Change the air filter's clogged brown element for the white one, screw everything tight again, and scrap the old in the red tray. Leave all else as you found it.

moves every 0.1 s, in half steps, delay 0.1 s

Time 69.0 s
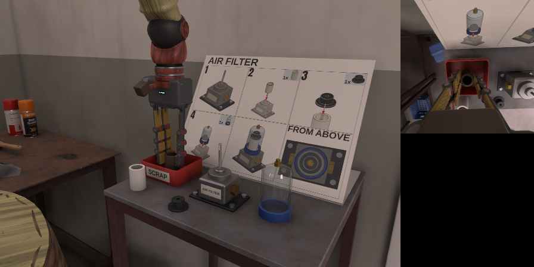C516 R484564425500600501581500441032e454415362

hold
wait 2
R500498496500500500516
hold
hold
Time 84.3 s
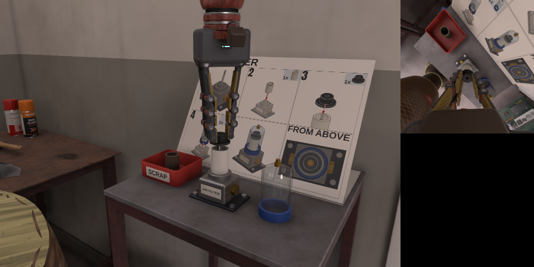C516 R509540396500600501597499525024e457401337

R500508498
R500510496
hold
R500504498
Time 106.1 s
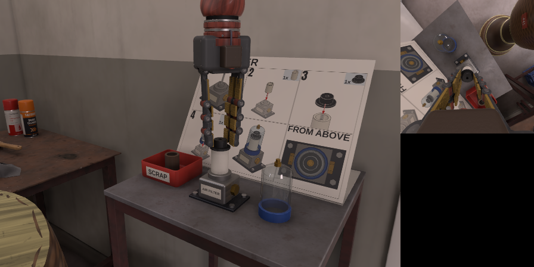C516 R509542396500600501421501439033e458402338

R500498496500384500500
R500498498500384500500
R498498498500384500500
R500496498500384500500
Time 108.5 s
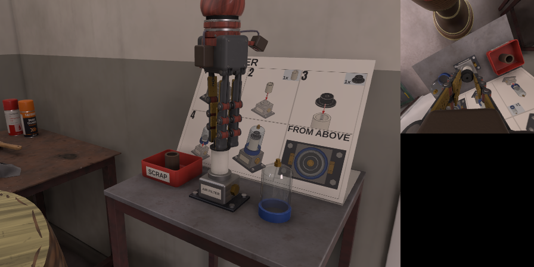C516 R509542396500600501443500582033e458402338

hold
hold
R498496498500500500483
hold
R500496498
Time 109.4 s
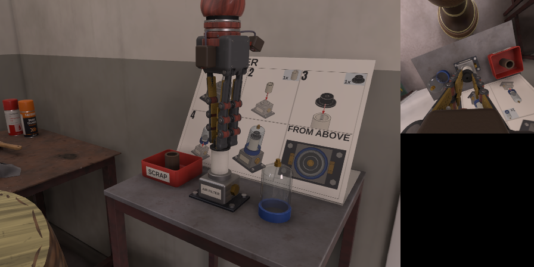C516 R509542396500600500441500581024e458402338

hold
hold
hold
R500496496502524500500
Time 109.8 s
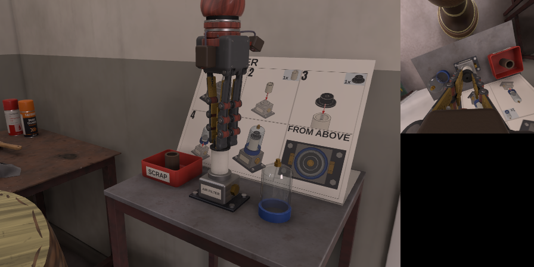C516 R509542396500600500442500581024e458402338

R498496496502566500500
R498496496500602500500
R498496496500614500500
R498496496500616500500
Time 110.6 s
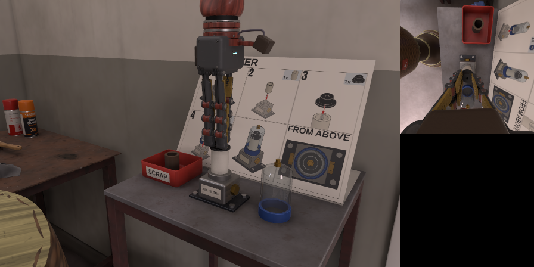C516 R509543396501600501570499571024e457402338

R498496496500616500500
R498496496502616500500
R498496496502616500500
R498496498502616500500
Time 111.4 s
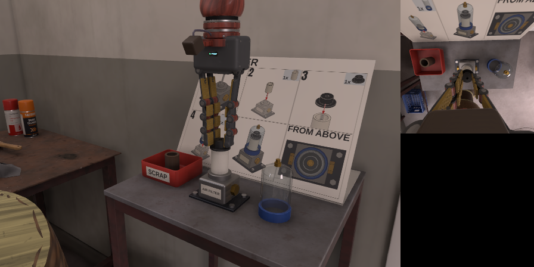C516 R509543396501600500568500427024e458402338

R498496498502592500500
R498496498502572500500
R498496498502552502500
R498496498500532502500
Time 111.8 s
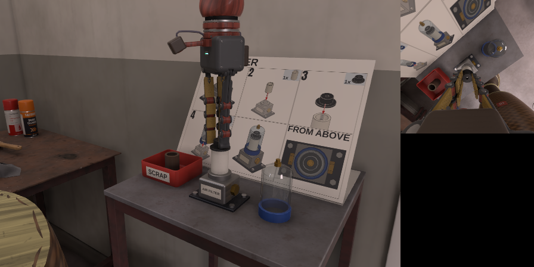C516 R509543396501600501522500402024e457402338

R498496498500516500500
hold
hold
hold
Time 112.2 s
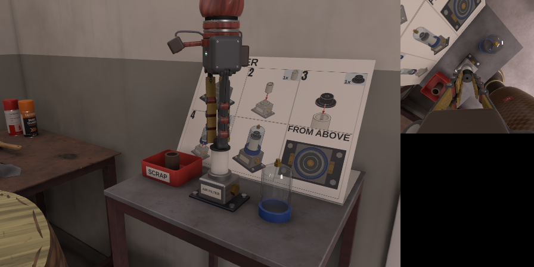C516 R509543396501600500515500401024e457402338

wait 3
R500496498500500500540
R500496498500500500540
R500496498500500500540
R500496498500500500540
R500496498500500500540
R500498496500500500540
R500498496500500500537
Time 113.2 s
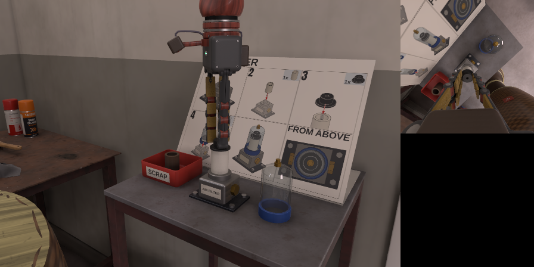C516 R509543396501600500515500401035e458402338

hold
hold
hold
hold
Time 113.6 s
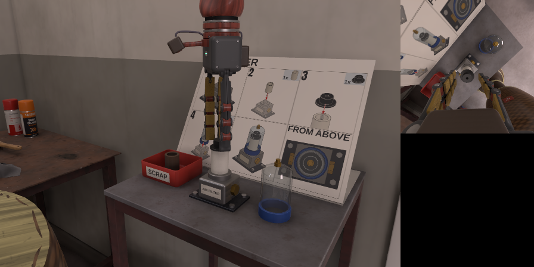C516 R509543396501600500515500401068e458402338

hold
R500496496500498500500
R498486498502488500500
R500472498502476502500
R509460491500466502500
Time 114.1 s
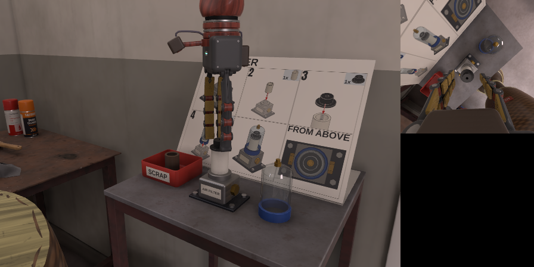C516 R509541396501600501520501402068e457401337

R523456480500464500500
R544466467500462500500
R561478456500464500500
R573494449500464500500
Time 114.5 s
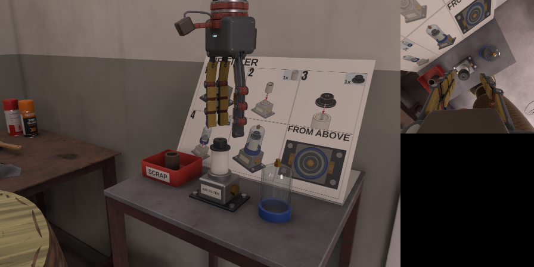C516 R515534392500600501545501411068e458400333

R575504449500464500500
R567512453500462498500
R554518462498462498500
R534520474498464498500
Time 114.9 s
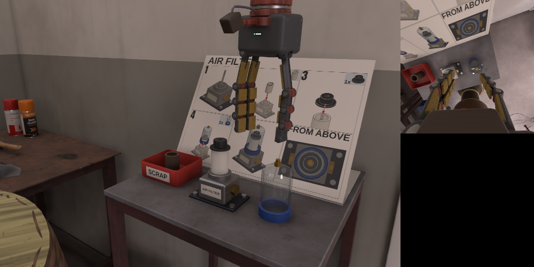C516 R531536382500600501569501427068e465402332

R519520485500466498500
R507512491500476498500
R500504494500488498500
hold
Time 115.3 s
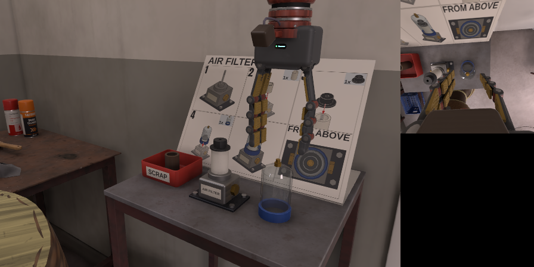C516 R534540380500600501580500441068e467403332

hold
R500496498
R500502498
R500514498
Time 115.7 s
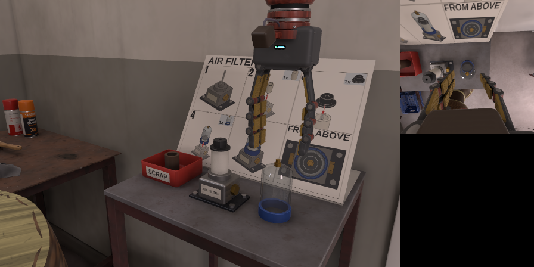C516 R533540380501600501580500441068e467403332

R498534498
R498556498
R498570496
R500570496
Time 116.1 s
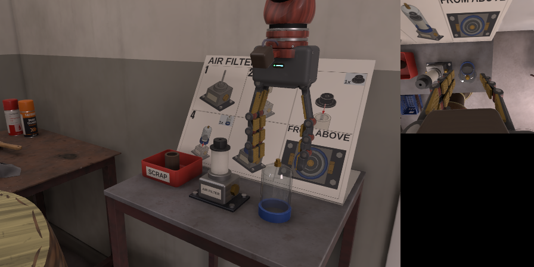C516 R533550380500600500580500440068e472408336

R500558496
R498540496
R498522498
R498508498
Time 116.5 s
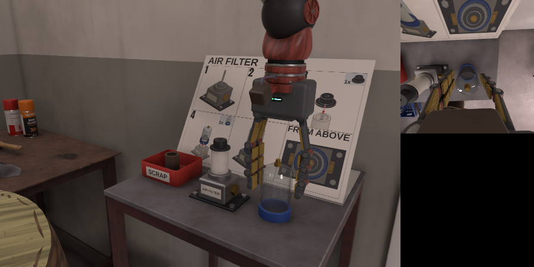C516 R533560380500600501580500440068e476412339

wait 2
R500498498500500500475
hold
R500496496
R500496496
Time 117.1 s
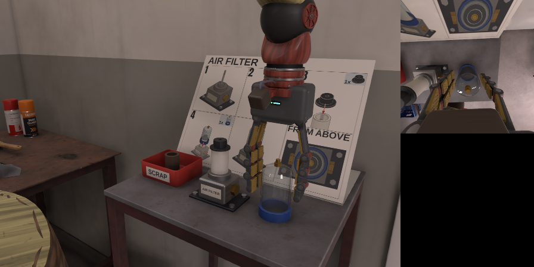C516 R533561380500600500580500440063e477412339

hold
hold
hold
hold
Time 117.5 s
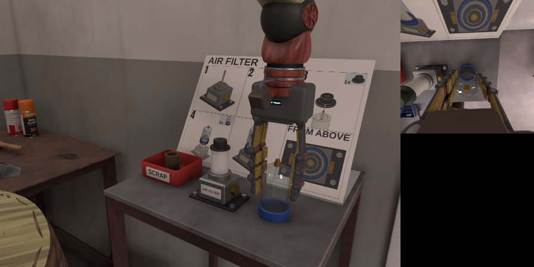C516 R533561380501600501580500440052e477412339

R500496498
R498480498500486500500
R496458500500470500500
R488424507502460500500
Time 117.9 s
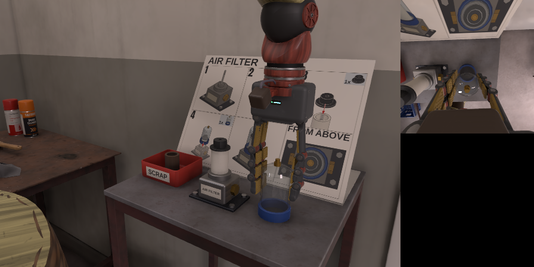C516 R533559380501600500584500446052e475411338

R475400514500460500500
R463386520500458500500
R454390527498458500500
R446396534500458502500
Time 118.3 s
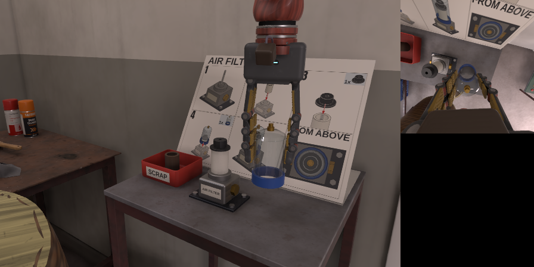C516 R528540384501600501596499472052e462401332

R440404538500458502500
R437422540500458502500
R435446542500458502500
R446500534500458502500
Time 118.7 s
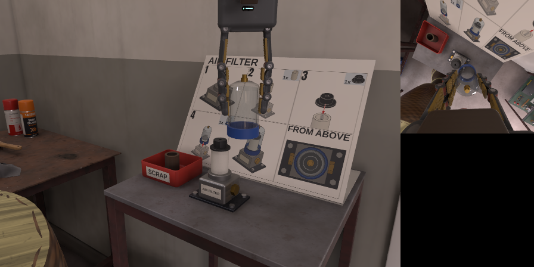C516 R514522393501600501600499505052e452396329

R465550520500458502500
R482590507500458502500
R494598500500458500500
R498582496502458500500
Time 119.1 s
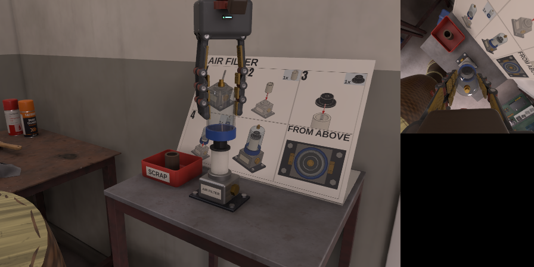C516 R509533396500600500595500530052e456400336

R498554496502460500500
R498526496502472500500
R498506496
hold
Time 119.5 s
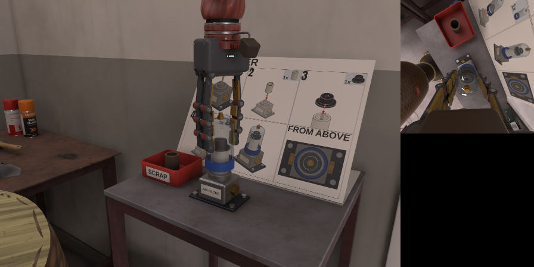C516 R509544396500600501586500552052e458403338

hold
hold
hold
hold
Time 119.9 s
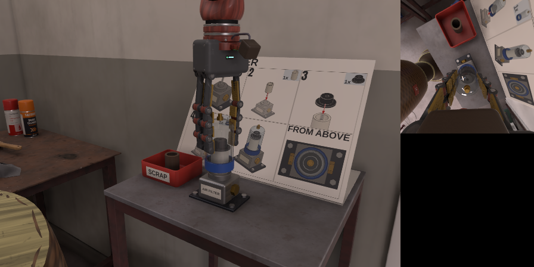C516 R509544396500600501586499551052e458403338

R500500496
R500504496
R500508496
R500508498
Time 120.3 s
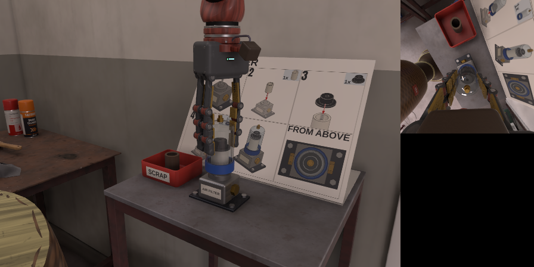C516 R509545396500600501586499551052e459403339

R500508498
R500506498
R500504496
hold
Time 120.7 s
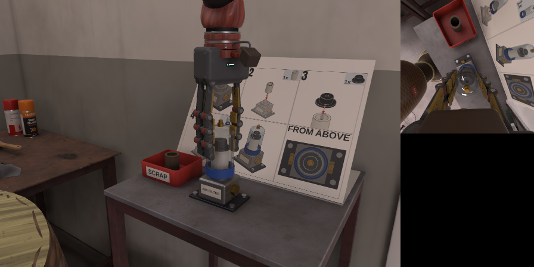C516 R509547396500600501586499551052e460404340

hold
R500498498500516500500
R500500498500536500500
R500500498500568500500
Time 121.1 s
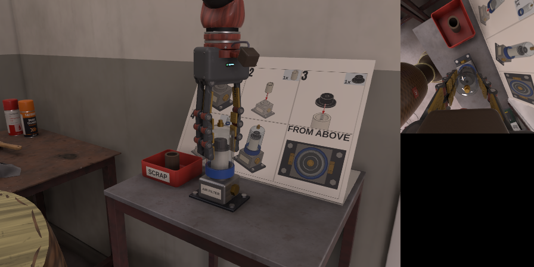C516 R509547396500600501591500542052e460404340

R500500498500596500500
R500500498500614500500
R500500498500618500500
R500500498500618500500
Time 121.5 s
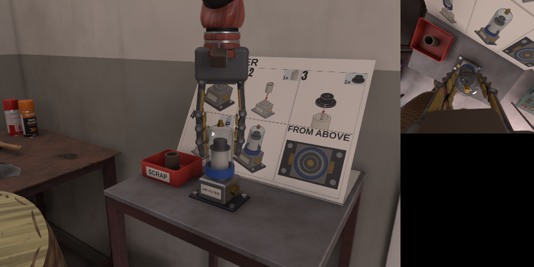C516 R509547396500600501592500461052e460404340

R500500498500616500500
R500500498500616500500
R500500498500618500500
R500500498500618500500
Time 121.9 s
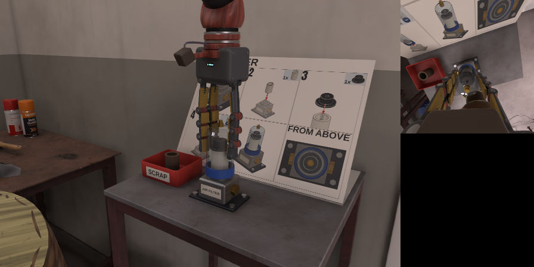C516 R509547396500600501545500411052e460404340

R500500498500618500500
R500500498500618500500
R500500498500618500500
R500500498500616500500
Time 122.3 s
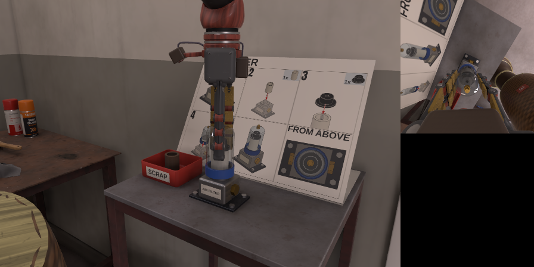C516 R509547396500600500465501406052e460404340

R500500498500616500500
R500500498502618500500
R500500498502618500500
R500500498500618500500
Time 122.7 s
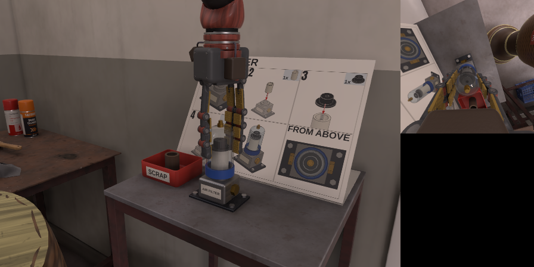C516 R509547396500600501408500461052e460404340

R500500498500616500500
R500500498502618500500
R500498498502610500500
R500498498500572500500
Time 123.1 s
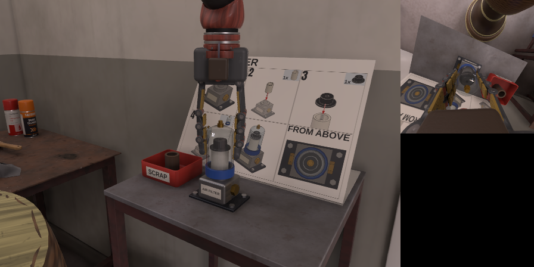C516 R509547396500600501411500545052e460404340

R500498498500530500500
hold
hold
R500498498500500500510
R500496498500498500500
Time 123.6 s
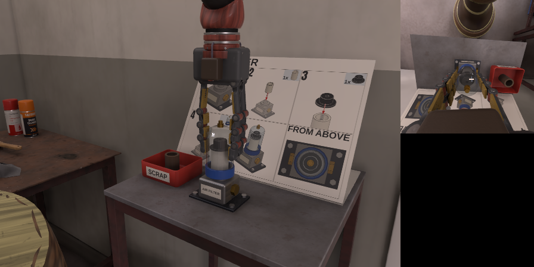C516 R509547396500600500414500550052e460404340

hold
R500494498500494500500
R498494496500486500500
R498494496502472500500
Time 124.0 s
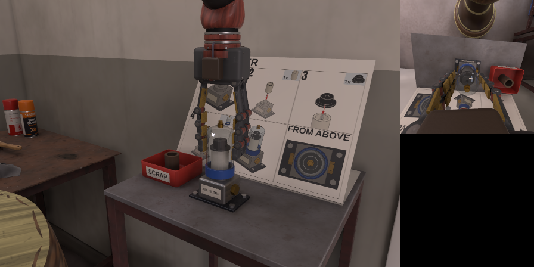C516 R509547396500600500411500546062e460404340

R500496496502440500500
R500498496500408500500
R500498498500390498500
R500498498500388500500
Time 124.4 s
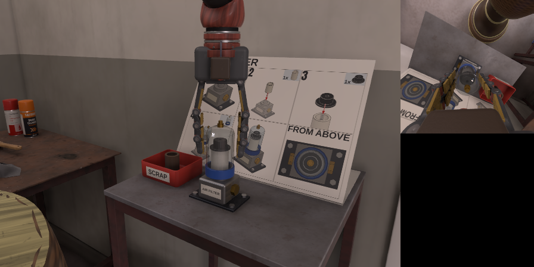C516 R509547396501600501400501492062e459404340

R500496498500388500500
R500496496500388500500
R500496496500388500500
R498496496500388500500
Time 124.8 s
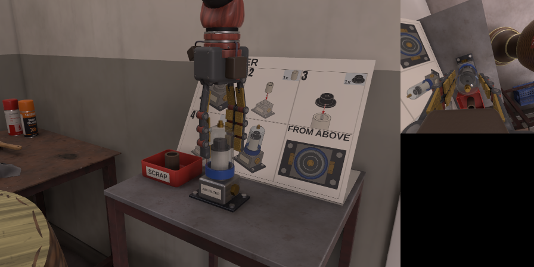C516 R509547396500600501435501424062e459404340

R500496498500388500500
R500498498500388500500
R500498498500388500500
R500498496500388500500
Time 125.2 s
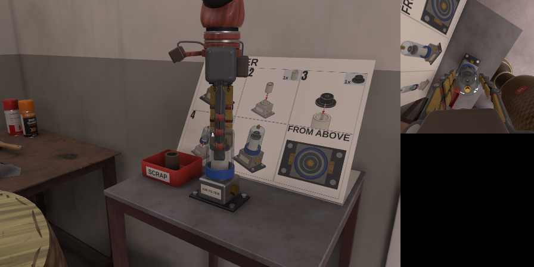C516 R509547396500600501518501402062e460404340

R500496496500388500500
R500496496500388500500
R500496498500388498500
R498498498500388498500
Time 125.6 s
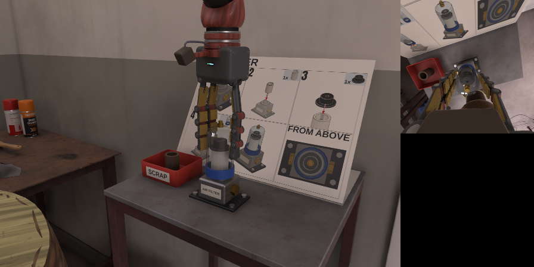C516 R509547396501600501582500443062e459404340

R498498498500388500500
R500496496500388500500
R502496496500388500500
R500496496500388500500
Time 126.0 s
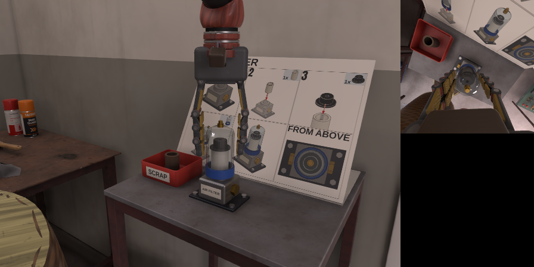C516 R509547396501600501600499508062e459404340

R498498498500388500500
R498496498500388500500
R500498498500388500500
R500496498500388500500
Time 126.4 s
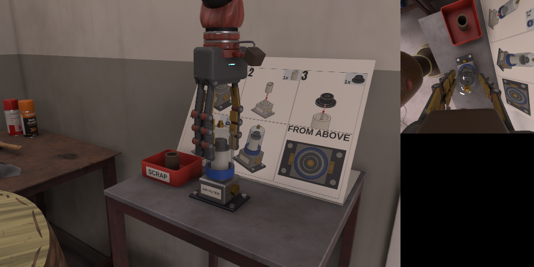C516 R509547396500600500564499577062e459404340

R500498496500388500500
R500496496500396500500
R500496496502432500500
R500496498502472500500
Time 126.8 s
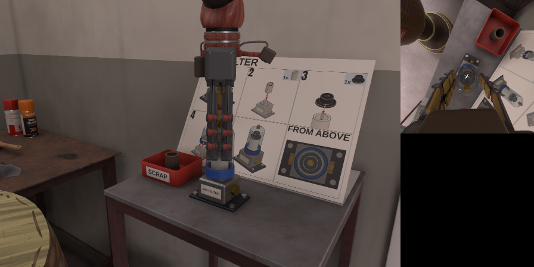C516 R509547396500600501500499600062e459404340

hold
hold
R498496498500500500480
hold
hold
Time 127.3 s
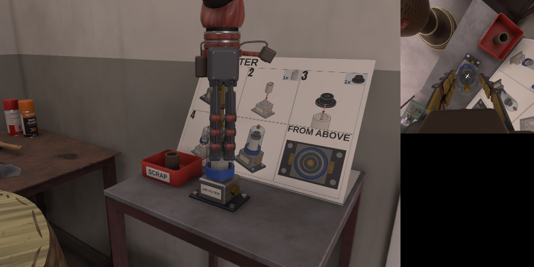C516 R509547396500600501500499600062e459404340

R500498496
hold
hold
hold
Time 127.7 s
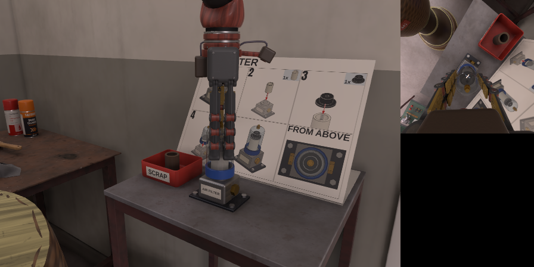C516 R509547396500600501500499600053e459404340

hold
hold
hold
R500496498500508500500
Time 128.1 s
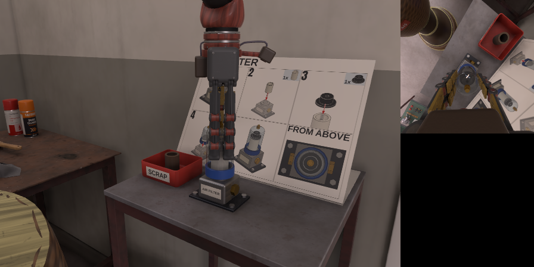C516 R509547396500600501500499600052e459404340

R500496498500544500500
R500496498500586500500
R500496498500610500500
R500496498500614500500
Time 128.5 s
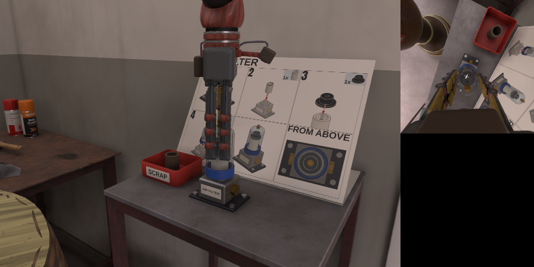C516 R509547396500600501547499588052e459404340

R500496498500616500500
R500496498500616500500
R500496498500616500500
R500496498500614500500
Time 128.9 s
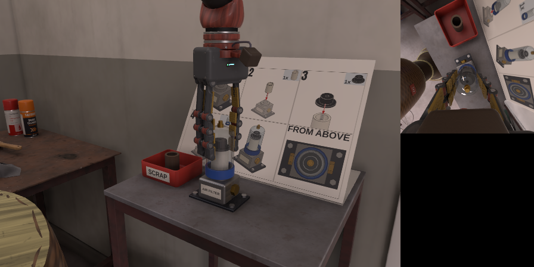C516 R509547396501600501593499536052e459404340

R500496498500614500500
R500496498502614500500
R500496498502616500500
R500496498502616500500
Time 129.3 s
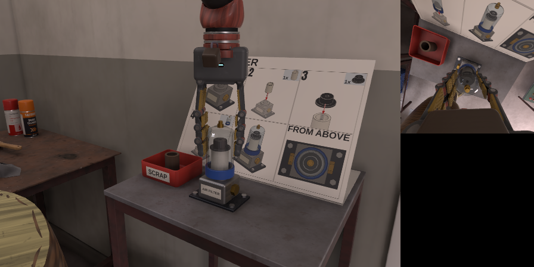C516 R509547396501600500591500458052e459404340

R498496498502616500500
R498496498502614500500
R498496498502614500500
R498496498502616500500
